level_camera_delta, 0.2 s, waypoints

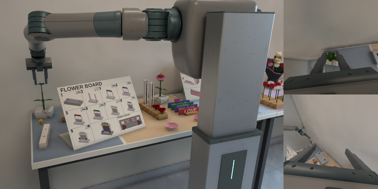R 200 100 1623, -91 35 21, 31 25 92, 128. L -589 369 1365, -22 86 47, 91 0 42, 45. Base. Camera 585, 0 31 95, 100 -1 0

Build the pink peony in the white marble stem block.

R500500500500500500500 L499539498500500500497 B500500500
